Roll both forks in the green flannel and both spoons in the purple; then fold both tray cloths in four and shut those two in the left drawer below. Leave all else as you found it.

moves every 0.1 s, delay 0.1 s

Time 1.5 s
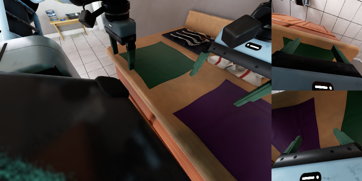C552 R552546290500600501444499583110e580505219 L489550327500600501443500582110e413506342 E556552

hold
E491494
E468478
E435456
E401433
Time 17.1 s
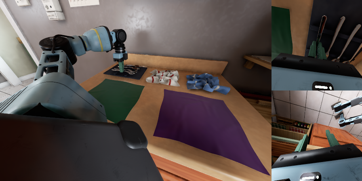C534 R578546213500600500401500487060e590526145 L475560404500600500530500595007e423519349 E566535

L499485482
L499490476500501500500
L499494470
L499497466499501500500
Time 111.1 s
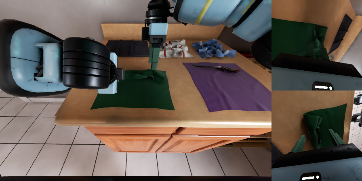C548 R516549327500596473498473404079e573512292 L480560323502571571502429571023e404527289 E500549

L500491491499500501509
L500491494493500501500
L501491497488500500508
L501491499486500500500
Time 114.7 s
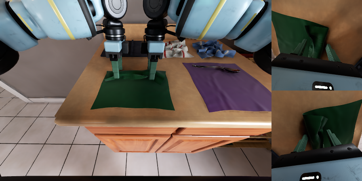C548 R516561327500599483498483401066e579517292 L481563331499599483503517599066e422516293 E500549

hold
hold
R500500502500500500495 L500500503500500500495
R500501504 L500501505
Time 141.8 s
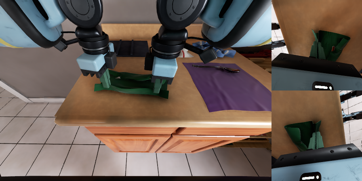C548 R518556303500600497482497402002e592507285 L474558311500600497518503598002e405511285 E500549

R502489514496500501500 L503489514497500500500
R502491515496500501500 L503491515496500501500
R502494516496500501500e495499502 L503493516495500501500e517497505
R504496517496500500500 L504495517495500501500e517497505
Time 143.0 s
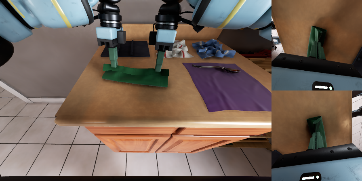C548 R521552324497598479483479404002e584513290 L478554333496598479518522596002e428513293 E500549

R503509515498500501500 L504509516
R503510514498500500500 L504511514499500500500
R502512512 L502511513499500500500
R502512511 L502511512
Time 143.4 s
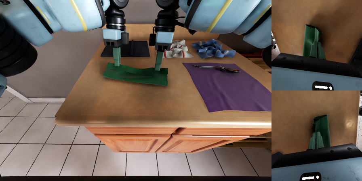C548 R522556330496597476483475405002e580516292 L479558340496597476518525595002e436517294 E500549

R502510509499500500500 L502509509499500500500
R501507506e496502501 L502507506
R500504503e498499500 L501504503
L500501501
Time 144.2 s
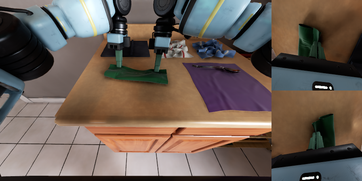C548 R523560333496597475483474405002e579518292 L480562343495597474518526595002e440519295 E500549

R500501499505500500500 L500502499505500500500e487494498
R500502499509500499500 L499503499509499499500
R500503500512500498500 L499503499512499498500
R500503500514500498500 L499503500514500497500
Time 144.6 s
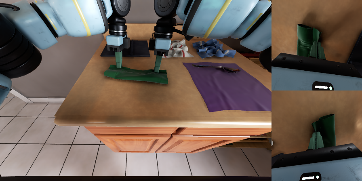C548 R523561333498599487483487402002e583516291 L480563343497599487517514598002e431516294 E500549

R500502500514500498507 L500503500514500496507
R500501501514500498500e510490494 L501503501514500496500
R500501502513500498500 L500502502513500497500
R500501502510500498500 L500501502510500498500
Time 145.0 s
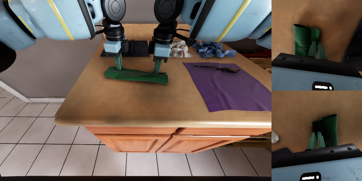C548 R523561333501600508483508402008e588512288 L480564343501600508517492598008e420515292 E500549

R501501501507500498500 L500500501507500499500
hold
hold
hold
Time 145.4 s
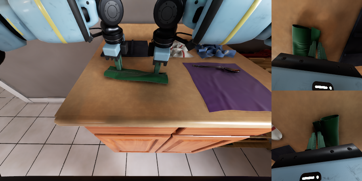C548 R523562333503599514483514403008e589512288 L480564344502599514517486598008e418515291 E500549

L500501500
hold
R500501500 L500501500
hold
R500501501 L500501500
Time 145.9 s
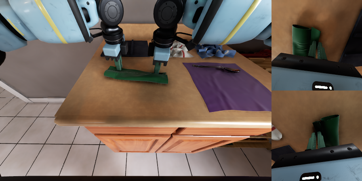C548 R523562334503599514483514403008e589512288 L480564344502599514517486598008e418515291 E500549

hold
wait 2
R500501501 L500501502
R500501504 L501501505
R501501507 L502500507
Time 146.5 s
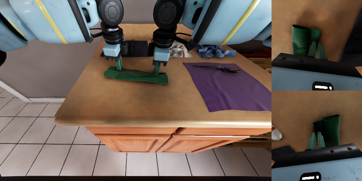C548 R523562334503599514483514403008e589512288 L480564345502599514517486598008e418515291 E500549

R502501507 L502500507
R501501507 L501500507
R501501507 L501500507
R501501507 L501500507
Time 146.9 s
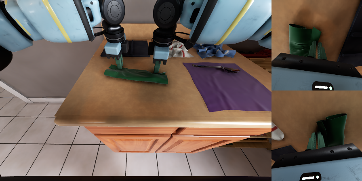C548 R524563337503599514483514402008e588513289 L481564347502599514517486598008e421516292 E500549

R501500507 L502500507
R501500507 L502500507
R501501507 L501500507
R501501507 L501501507
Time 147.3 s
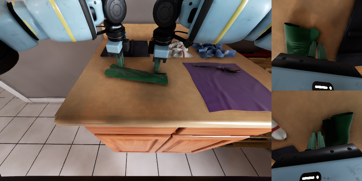C548 R524563341503599514483514402008e587514289 L481564350502599514517486598008e423516293 E500549

R501501507 L502501507
R502500507 L502501507
R502501507 L502500507
R501501506 L501500506
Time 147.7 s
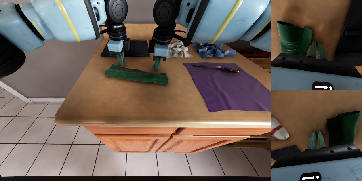C548 R525563343503599514483514402008e585514290 L482564354502599514517486598008e426517293 E500549

hold
hold
hold
R500496500499501501505 L500495500499500500505
R500491500498501501515 L499490499498501500515
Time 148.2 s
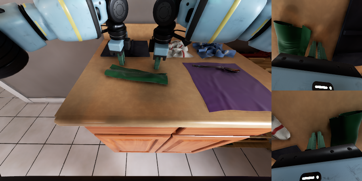C548 R525563344502599513483514402008e585515290 L482564354502599513517486598009e427517294 E500549

R501486497497500501500 L498487496497501500500
R502484491496500501517 L496486493496500500517
R503484486496500501500 L493486488496500501500
R504486481496500500519 L490487484496500501519
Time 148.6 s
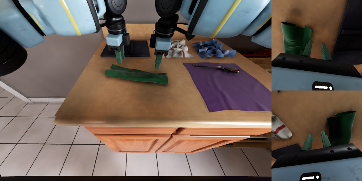C548 R526557342501600508482508402040e586512289 L481559352502600509518491598040e427515293 E500549

R504489477496500500500e511491493 L488489480496500501500
R504490475497500501517 L488490478496500501517
R504491475497500501500 L489491478497500501500e482492493
R505492477497500500506 L489492480497500501506e485492494
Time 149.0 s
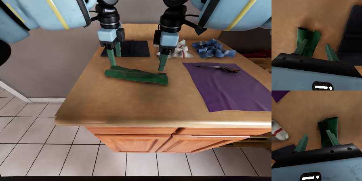C548 R527552332500600504482504402071e591509286 L476554343501600503518497598071e419512291 E500549

R504493482497500500500 L491493484
R502495487 L493495489498500500500
R501498493 L496498494
R500499498499500500500
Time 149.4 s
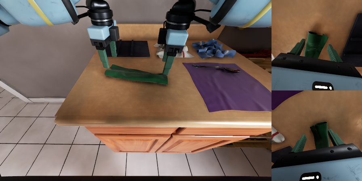C548 R529550325500600501482501402076e594508285 L473551337501600500518499598076e415510289 E500549

R500500500
hold
R500501500500500500497 L500500500500500500496
R500503498502500500500 L499503499501500500500
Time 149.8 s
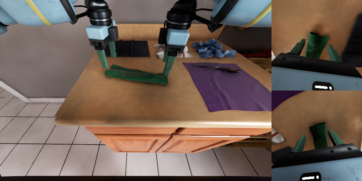C548 R529550324500600500482500402076e594509285 L473551337500600500518500598076e415510289 E500549

R501506495503501499489 L499506497503501499489
R501510493506502499500 L498509496506502499500
R500512492508502498494 L498512495508502498493
R501513492508502498500 L497514495508501498500
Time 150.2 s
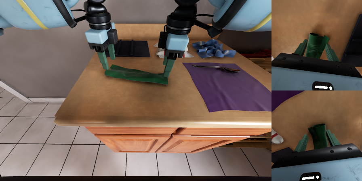C548 R529553322501600507480507402057e597509283 L472554336502600507520493598055e409512288 E500549

R501514493506501499500 L497514496507501499500
R501514496504500499500 L499513498504501499500
R500513498503500499500 L500512499502501499500
R499510499 L500510500502500500500
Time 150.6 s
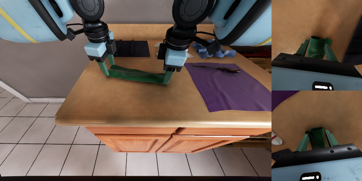C548 R529559320503599515479516403057e599511283 L471560334504599515521484596055e405515287 E500549

R500507499501500500500 L499507500501500500497
Re501499499 L500503500
L500501500
Le500497499
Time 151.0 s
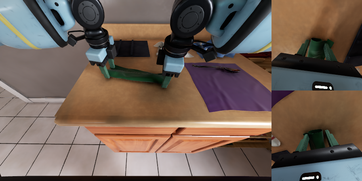C548 R529561319504599517479517404057e600511283 L471562334504599517521483596052e404516287 E500549

hold
hold
hold
hold
R500500500500500500497 L500500500500500500497
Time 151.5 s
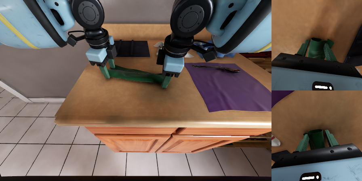C548 R529561319503599517479517404057e600511283 L471562334504599517521483596052e404515286 E500549

R500501500
R500501500500500500497 L500501500500500500497
hold
R500500500500500500497 L500500500500500500497
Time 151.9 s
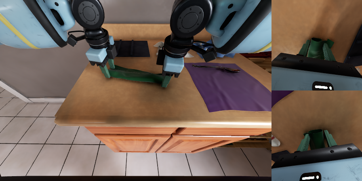C548 R529561319503599517479517404051e600511283 L471563334504599517521483596046e404515286 E500549

hold
R500500500500500500497 L500500500
hold
R500500500500500500497
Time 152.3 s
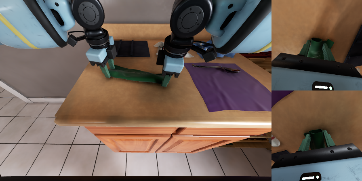C548 R529561319503599517479517404045e600511283 L471563334504599517521483596043e404515286 E500549

hold
R500500500500500500497 L500500500500499500497
hold
hold
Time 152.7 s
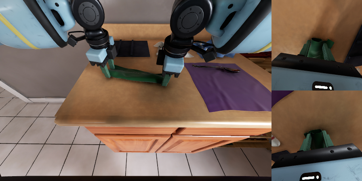C548 R529561319503599517479517404039e600511283 L471563334504599517520483596040e404515286 E500549

hold
R500500500500500500497 L500500500500501500497
hold
R500501500500500500497 L500501500500500500497
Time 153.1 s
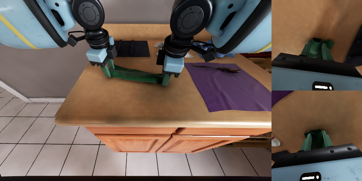C548 R529561319503599517479517404036e600511283 L471563334504599517521483596037e404515286 E500549

hold
R500500500500500500497 L500500500500500500497
R500500500 L500500500
R500500500500500500497 L500500500500500500497
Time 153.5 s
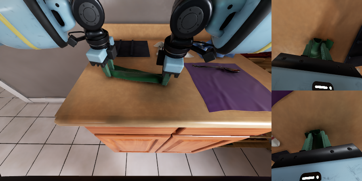C548 R529562319503599517479517404030e600511283 L471563334504599517521483596031e404515286 E500549

hold
hold
hold
R500500500500500500497 L500500500500500500497
hold
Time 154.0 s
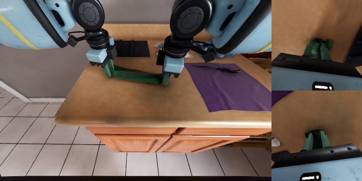C548 R529562319503599517479517404024e600511283 L471563334504599517521483596025e404515286 E500549

R500501500500500500497 L500501500500500500497
hold
R500500500500500500497 L500500500500500500497
hold
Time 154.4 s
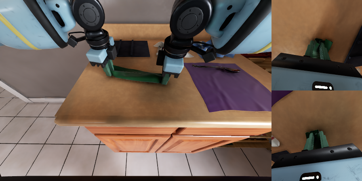C548 R529562319503599517479517404018e600511283 L471563334504599517521483596019e404515286 E500549

R500500501500500500497 L500500500500500500497
hold
hold
hold
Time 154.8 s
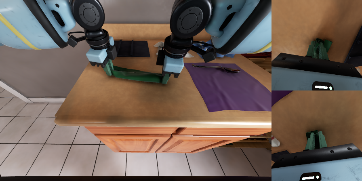C548 R529562320503599517479517404015e600511283 L471563334504599517521483596016e404515286 E500549

R500500500500500500497 L500500500500500500497
hold
R500501500500500500497 L500501500500500500497
hold
